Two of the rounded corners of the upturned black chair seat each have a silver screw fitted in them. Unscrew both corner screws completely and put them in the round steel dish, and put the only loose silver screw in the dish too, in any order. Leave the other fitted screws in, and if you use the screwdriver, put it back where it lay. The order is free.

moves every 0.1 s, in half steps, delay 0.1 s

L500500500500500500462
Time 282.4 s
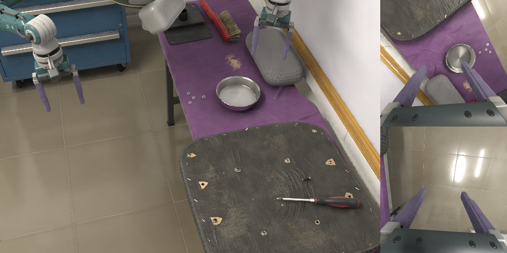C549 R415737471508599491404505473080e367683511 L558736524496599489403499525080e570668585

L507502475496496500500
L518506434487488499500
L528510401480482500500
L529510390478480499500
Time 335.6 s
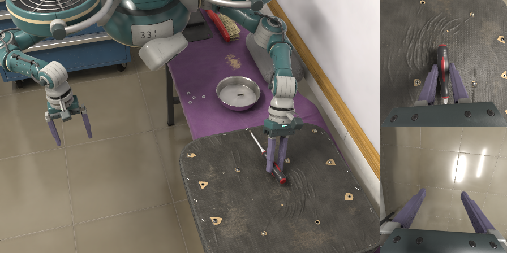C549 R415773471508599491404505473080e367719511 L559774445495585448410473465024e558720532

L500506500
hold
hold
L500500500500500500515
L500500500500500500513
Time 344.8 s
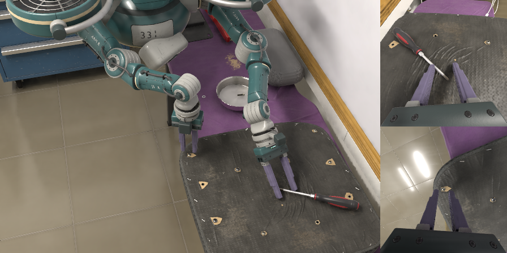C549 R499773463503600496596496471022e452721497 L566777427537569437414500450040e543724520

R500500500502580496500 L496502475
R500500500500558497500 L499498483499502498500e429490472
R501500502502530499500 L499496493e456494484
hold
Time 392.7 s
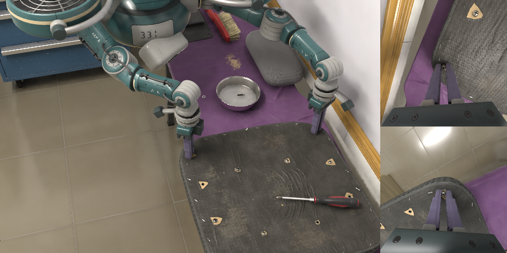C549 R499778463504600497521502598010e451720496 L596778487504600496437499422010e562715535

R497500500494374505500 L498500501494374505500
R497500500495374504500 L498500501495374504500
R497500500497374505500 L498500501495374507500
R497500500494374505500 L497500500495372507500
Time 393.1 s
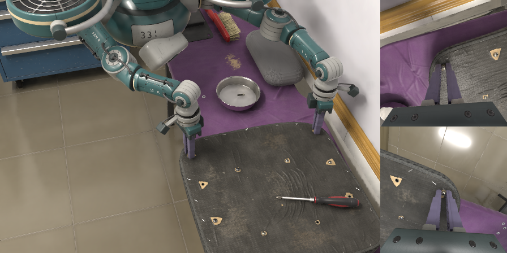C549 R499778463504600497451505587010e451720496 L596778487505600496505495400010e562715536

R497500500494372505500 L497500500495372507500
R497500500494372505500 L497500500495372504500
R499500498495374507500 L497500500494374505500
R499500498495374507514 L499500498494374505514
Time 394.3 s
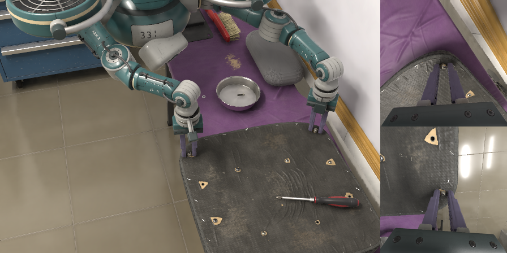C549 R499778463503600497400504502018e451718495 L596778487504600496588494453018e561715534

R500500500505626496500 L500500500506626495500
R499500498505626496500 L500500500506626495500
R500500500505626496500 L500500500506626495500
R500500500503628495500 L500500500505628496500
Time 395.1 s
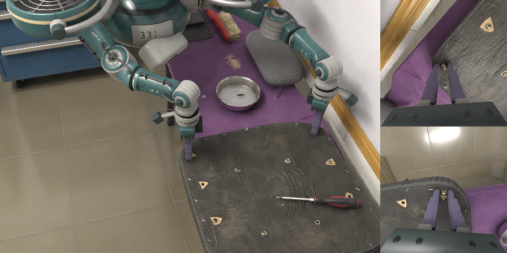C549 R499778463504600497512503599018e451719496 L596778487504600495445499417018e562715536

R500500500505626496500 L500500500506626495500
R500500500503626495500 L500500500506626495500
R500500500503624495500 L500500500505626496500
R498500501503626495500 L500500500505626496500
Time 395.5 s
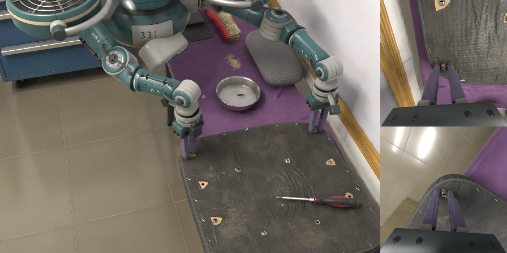C549 R499778463504600496575500566018e451720496 L596778487504600496403503475018e562715535

R500500500506628495500 L500500500505628496500
R500500500506626495500 L499500498505626493500
R500500500506626495500 L500500500505626493500
R500500500505626496500 L500500500505626493500
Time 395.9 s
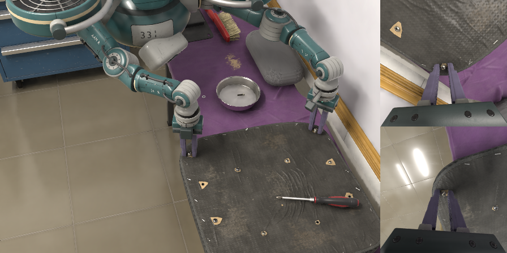C549 R499778463504600497598496479018e451722497 L595778487504600496423506563018e561715535

R500500500503626495500 L501500502506626495500
R500500500503626495500 L500500500506626495500
R499500498503626495500 L500500500506626495500
R500500500505626496482e504496502 L500500500505626496482
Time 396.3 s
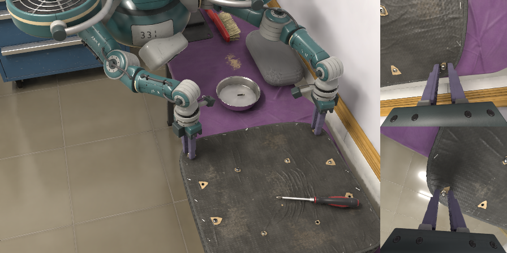C549 R499778463504600496550495414018e452723497 L596778487504600496495504600018e561715535

R500500500505626496500 L500500500505626496500
R502500499505618496500 L500500500506620495500
R500500500503580498500 L499500498505582496500
R500500500502538499500
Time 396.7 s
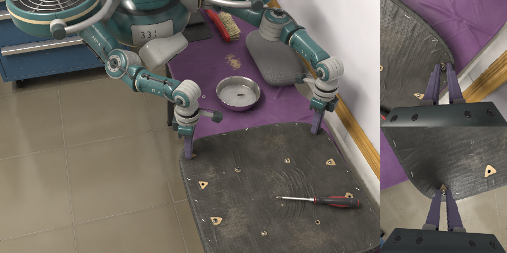C549 R499778463503600497474498404010e453723498 L596778487504600496568500574011e561715535

L500500500500508500500
hold
hold
hold
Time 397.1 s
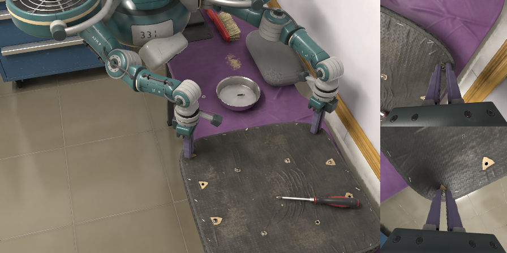C549 R499778463503600496466498406010e453723498 L596778487504600496573500568010e561714534

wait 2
R500502500500492500500 L500500500500492500500
R500500500498454501500 L500500500498454501500
R500500500497410502500 L500500500495410504500
R500500500495382504500 L500500500494382505500
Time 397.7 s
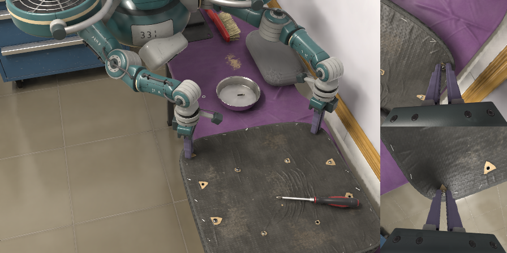C549 R499778463503600497483497402010e453723498 L596778487504600497560500580010e561714534

R500500500495376504500 L500500500494376505500
R500500500495374504500 L500500500494372505500
R501500502495374504500 L500500500494374505500
R501500502494372505500 L500500500495372507500
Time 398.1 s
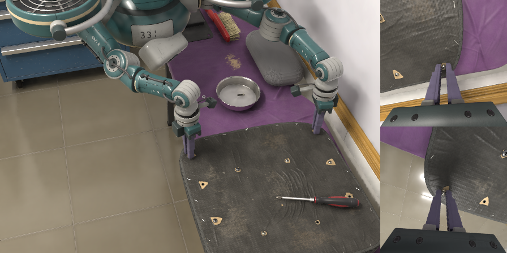C549 R499778463504600496560495420010e452723497 L596778487504600496483505598010e561715535

R501500502495372507500 L500500500495374507500
R500500503495374507500 L500500500494374505500
R500500503497374505500 L501500502494374505500
R500500503497374505500 L501500502494374505500
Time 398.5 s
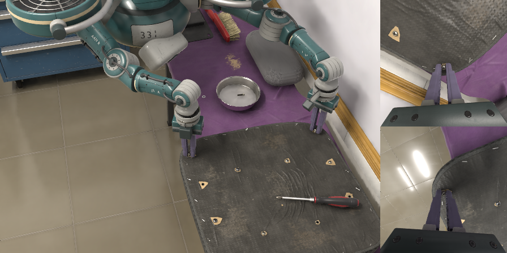C549 R499778463504600496599496491010e452722497 L596778487504600496416506554010e561715535

R498500501497374505500e496488495 L500500500495372507500
R498500501495372507500 L498500501495372507500
R498500501495374507500 L498500501495374507500
R498500501495374507500 L498500501495374504500
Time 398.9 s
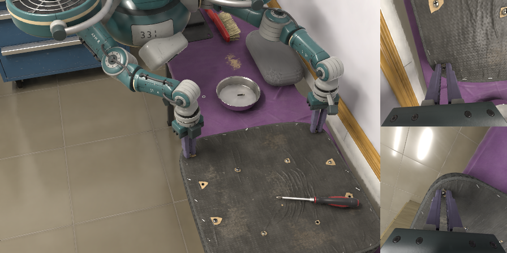C549 R499778463504600496574499567010e451721496 L596778487504600495404503474010e561715535

R498500501497374505500 L498500501497374505500
R498500501497372505500 L498500501495372507500
R498500501494372505500 L498500501494372505500
R497500500494374505500 L498500501494374505500
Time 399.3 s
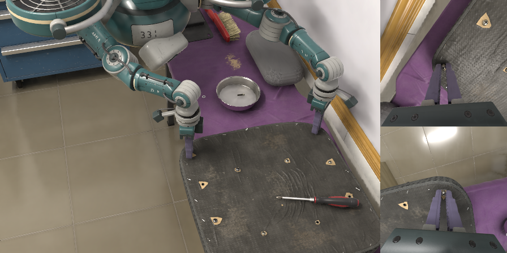C549 R499778463504600497500503600010e451720496 L596778487504600496455498411010e561715535

R497500500494374505500 L498500501494372505500
R497500500494374505500 L498500501495372507500
R497500500494374505500 L498500501495374507500
R497500500495372507500 L497500500494374505500e502492499
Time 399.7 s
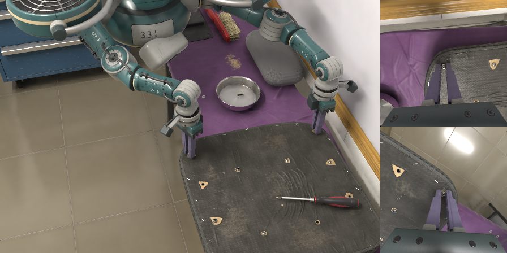C549 R499778463504600496434505575010e450720496 L596778487505600496525495403010e561715535

R497500500495372507500 L497500500494372505500
R499500498497374505500 L497500500494374505500
R499500498497374505515 L499500498495374507514
R499500498495374504508 L499500498495374507508
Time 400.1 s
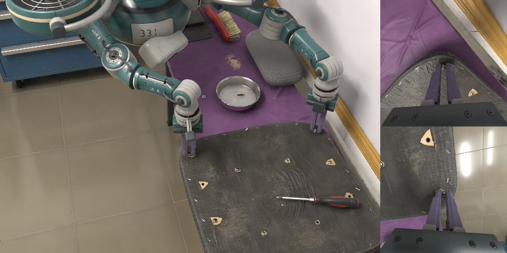C549 R499778463504600496400504501010e451718496 L596778487505600496589494454010e561714535

R499500498495390504500 L499500498497390505500
R499500498498466501500 L500500500498466501500
R501500502502552499500 L500500503502552499500
R501500502505610496500 L500500503505610496500
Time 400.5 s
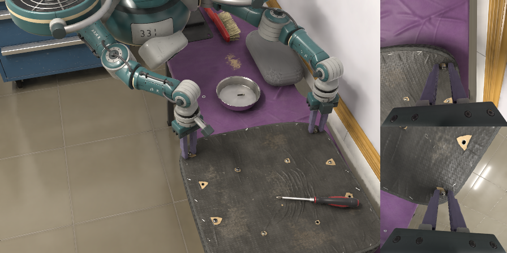C549 R499778463504600497416501445018e451718496 L596778487504600496599496511018e560714534

R501500502505626496500 L500500500506626495500
R500500500505626496500e496502498 L500500497505626493500
R500500500503626495500 L500500500505628493500
R499498498503628495500 L501500502506628495500
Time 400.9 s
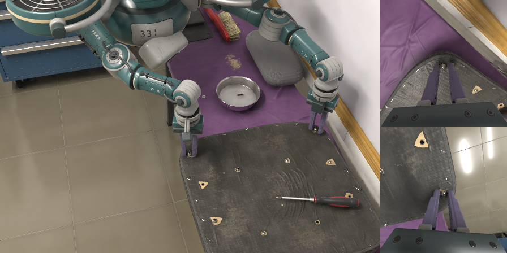C549 R499778463504600497401504512018e451718496 L596778487504600496583494444018e561714534

R500498500505628496500 L500498500506626495500
R500500500505626496500 L500500497505624496500
R500502500505626496500 L500500500505626496500
R500500500505626493500 L501500502506628495500
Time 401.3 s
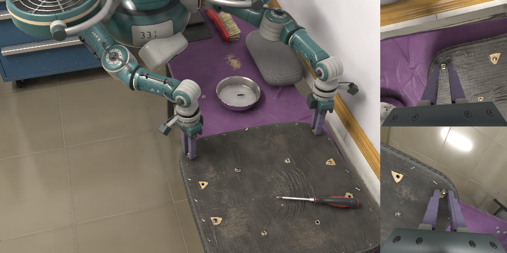C549 R499778463504600496451505587018e451719496 L596778487504600496504496400018e561715535

R498500501506628495500 L500500500505628493500
R500500500505626496500 L500500500503626495500
R501500502505626496500 L500500500505626496500
R500500500503626495500e498502497 L500500500506626495500
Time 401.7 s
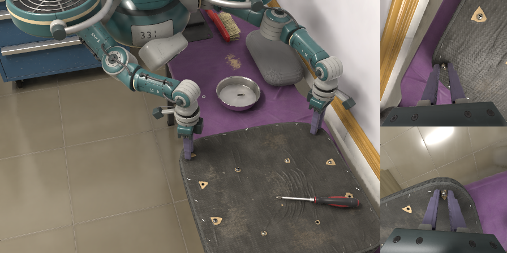C549 R499778463504600496532502595018e451720496 L596778487504600496428500430018e562715536

R499500498503626495500 L499500498506626495500
R499500498505626496500 L499500498503626495500
R501500502506626495500 L500500500505626496500
R501500502506626495500 L501500502506626495500
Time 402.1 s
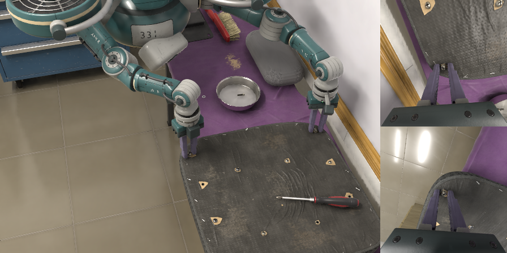C549 R499778463504600496591498540018e451721496 L595778487504600495400504506018e561715535

R500500500503628495500 L500500500506628495500
R500500500503628495500 L500500500505628493500
R500500500503626495500 L500500500503626495500
R500500500506626495500 L501500502506626495500
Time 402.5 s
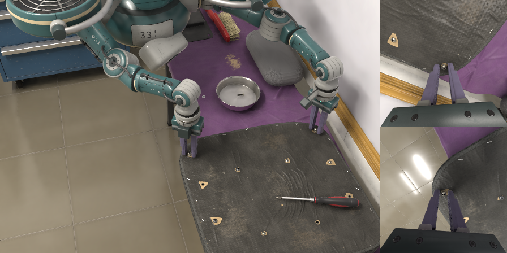C549 R499778463504600496591495459018e451722497 L596777487504600496437506578018e561714535

R500500500505626496500 L500500500506626495500
R500500500505626496500e501498502 L499500498506626495500
R500500500503626495482 L500500500506628495482
R500500500503628495500 L500500500506628495500
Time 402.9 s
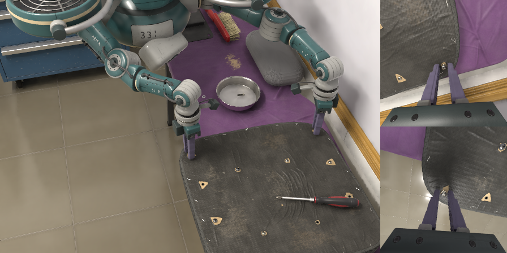C549 R499778463503600496531495405018e452722498 L596778487504600496515503599018e561714535

R500500500503618495500 L500500500505618496500
R500502500503580498500 L498500501503578498500
L498500501502538499500
hold
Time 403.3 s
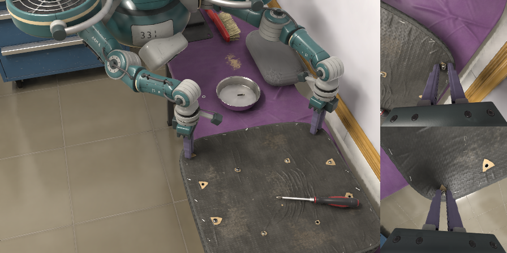C549 R499778463504600496467498406010e452723498 L596777487504600496572500569018e561714534

R500500500500500500500
hold
L500500500
hold
hold
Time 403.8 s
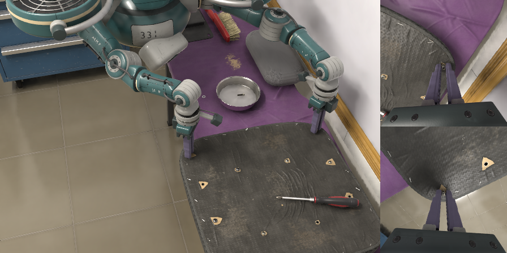C549 R499778463503600496466498406010e453723498 L596777487504600496573500568010e561714535

L500502500
R500500500500492500500 L500502500500492500500
R500500500498454501500 L500502500498454501500
R500500500497410502500 L500502500495410504500
R500500500495382504500 L500502500494382505500
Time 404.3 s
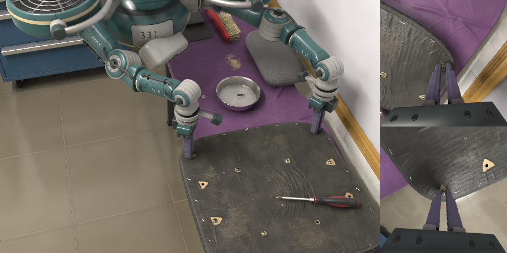C549 R499778463504600496475497403010e453723498 L596777487504600496567500575010e561714534

R500500500495376504500 L500502500494374505500
R500500500494374505500 L500502500494374505500
R500500500495374507500 L500502500494372505500
R500500500495372507500 L500502500494372505500
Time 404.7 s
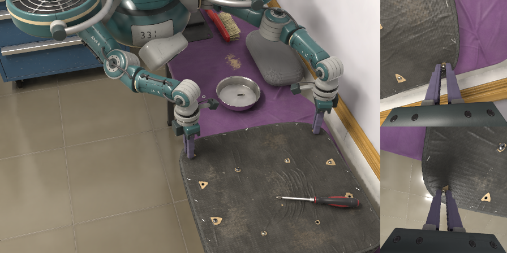C549 R499778463504600496551495414010e452723497 L596777487504600496494504600010e561714535

R500500500497374505500 L500502500495372507500
R498500501495372504500 L500502500495374507500
R498500501495374504500 L500502500494374505500
R498500501495372507500e496490495 L500502500494372505500
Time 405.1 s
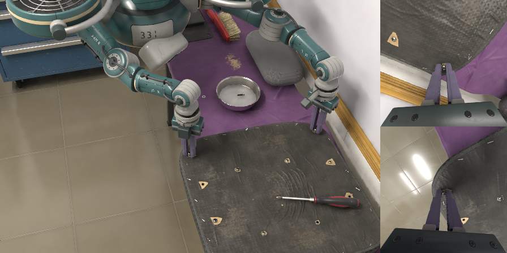C549 R499778463504600496598495480010e451722497 L596777487504600496422505562010e561715534

R498500501495372507500 L500502500494372505500
R498500501495372507500 L498502501494372505500
R498500501495374507500 L498500501494374505500
R498500501495374507500 L498500501495372507500
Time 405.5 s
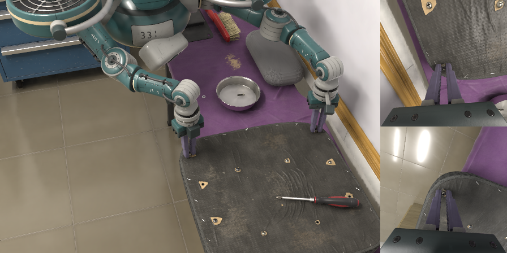C549 R499778463505600496581499559010e450721496 L596777487504600496401504484010e562715535

R498500501495374507500 L498500501495374507500
R498500501494374505500 L498500501495374507500e499492496
R498500501494372505500 L498500501494372505500
R498500501495372504500 L498500501494372505500
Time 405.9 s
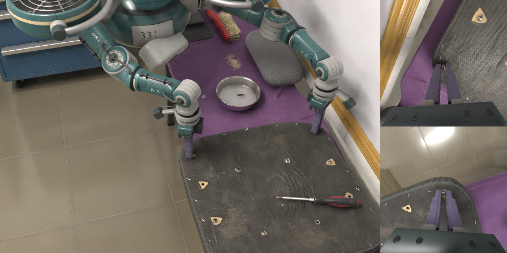C549 R499778463504600496511503599010e451720496 L596777487505600496445499416010e562715535

R498500501497374505500 L498500501495374507500
R498500501497374505500 L498500501495374507500
R498500501495372507500 L498500501495372507500
R497500500494372505500 L498500501495372504500
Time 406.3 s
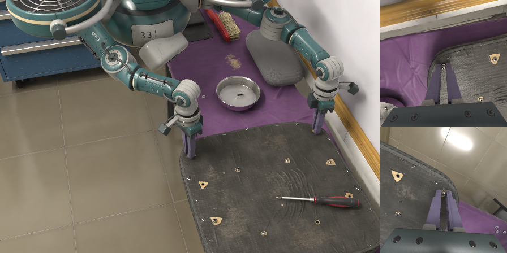C549 R499778463504600497434505575010e451719496 L596777487504600496525495403010e561714535

R497500500494372505500 L498500501494372505500
R497500500495372504500 L499500498494372505500
R500500500497372505515 L500500500495372507515
R500500500495374507508 L499500498495374507508
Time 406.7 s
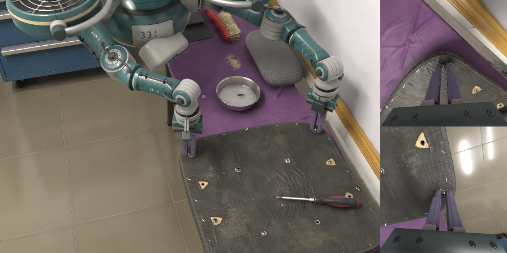C549 R499778463504600496400504501010e450719495 L596777487504600496588494454010e562714535

R500500500495390507500 L500500500495388504500
R500500500498466501500e498494497 L500500500498466501500
R500498500503552498500 L500500500502552499500
R499500498503610495500 L497500500505610496500
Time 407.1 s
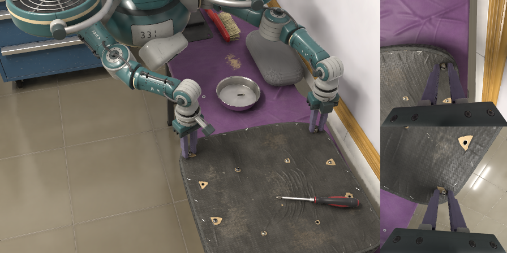C549 R499778463503600496419501441018e451718496 L596777487504600496599496517018e561714534

R500500500503624495500 L498500501506624495500
R500500500505626496500 L500502500505628493500
R500500500505626496500 L502500499505626496500
R500500500505626496500 L502500499505626496500
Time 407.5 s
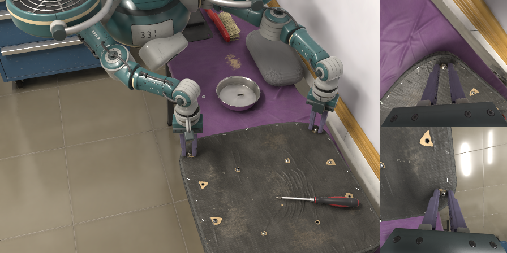C549 R499777463504600496401504513018e450718495 L596777487504600496582494444018e561714535

R500500500503628495500 L500500500506626495500
R500500500503626495500 L500500500505626493500
R500500500506628495500 L500500500505628493500
R500500500506628495500e500496500 L500500500503628495500
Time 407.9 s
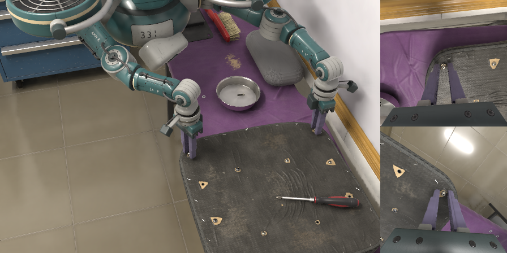C549 R499777463504600496442505582018e450720496 L596777487504600496515496401018e561714535

R500500500505628496500 L500500500505628496500
R500500500505626496500 L500500500506626495500
R500500503505626496500 L499500498506626495500
R498500501503626495500 L500500500505626493500
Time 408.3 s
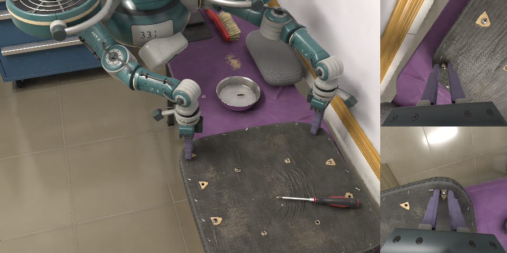C549 R499777463504600496522503598018e451719496 L595777487504600496436499423018e562714535

R500500500503628495500 L501500502503628495500
R500502500505626493500 L501500502505626496500
R501502502506626495500 L500500500506626495500
R500500500505624496500 L499500498506626495500
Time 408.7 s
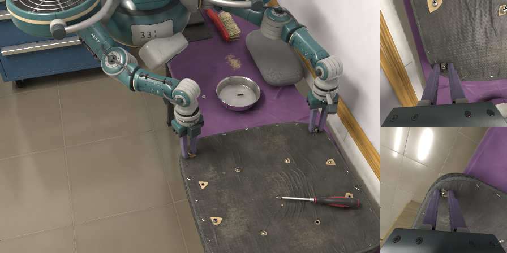C549 R499778463504600496587498549018e451721496 L596777487504600495400504496018e562714536

R499500498505626496500 L500500500505626493500
R500500500503626495500 L500500500505626496500
R500500500505628493500 L500500500506626495500
R500500500503626495500 L500500500506626495500
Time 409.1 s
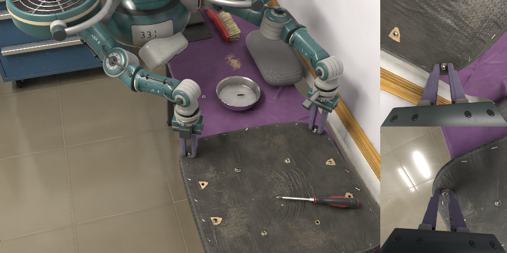C549 R499778463504600496595495469018e452722497 L596777487504600496430506571018e562714535

R500500500505626496500e502498503 L500500500505628493500
R500500500505626496500 L500500500505626496500
R500500500505628493482 L500500500506626495482
R499500498505628493500 L500500500506626495500
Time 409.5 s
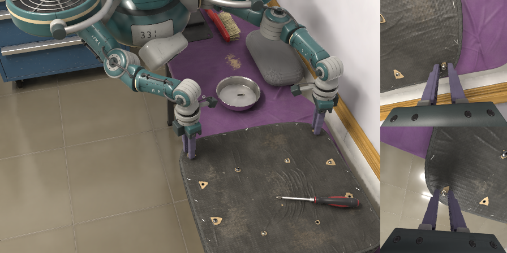C549 R499778463503600496541495409018e452722497 L596777487504600496505504600018e561714535

R500500500505618496500 L500500500506618495500
R500500500503580498500 L501500502503582498500
L500500500502538499500
R502500499500508500500
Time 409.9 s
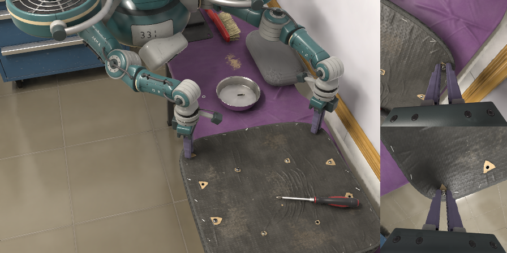C549 R499778463503600497469498405010e453723498 L596777487504600496571500571010e561714534

hold
hold
hold
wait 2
R502500499499492498500 L500500500500492500500
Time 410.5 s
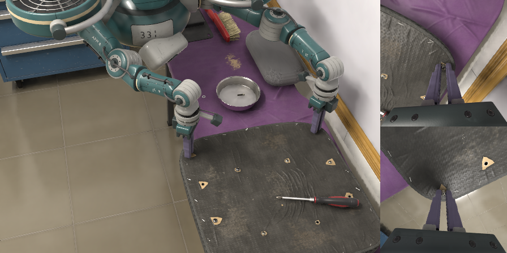C549 R499778463503600497465498406010e453723498 L596777487504600496573500568010e561714534

R502500499497454500500 L500500500498454501500
R502500499497410502500 L500500500497412502500
R502500499495380504500 L500500500494382505500
R500498500494374505500 L500500500494374505500
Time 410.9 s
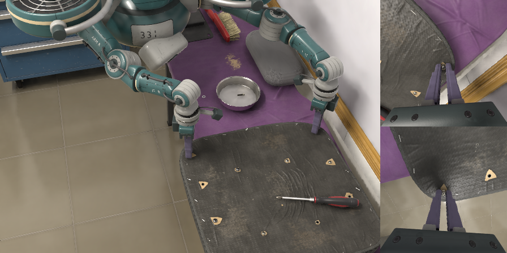C549 R499778463503600497502497400010e453723498 L596777487504600497544501590010e561714534

R501498502495374504500 L500500500494372505500
R501500502495374504500e493492491 L500500500495374507500
R501500502497374505500 L500500500494374505500
R501500502497372505500 L500500500494372505500
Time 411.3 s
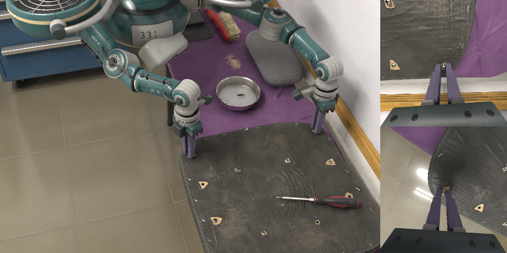C549 R499777463504600496575494434010e452722497 L596777487504600496463505593010e561714535

R500500503497374505500 L500500500494374505500
R500500503495374504500 L500500500494374505500
R500500503494374505500 L500500500494374505500
R500500503495372507500 L500500500494374505500
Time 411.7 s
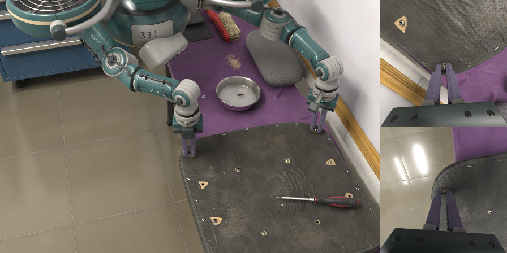C549 R499777462504600496600496501010e451721496 L596777487504600496411505545010e561714535

R500500503495374507500 L498500501494374505500
R498498501497374505500 L498500501494374505500
R497498502497372505500 L498500501495372507500
R497498502495372507500 L498500501493372508500
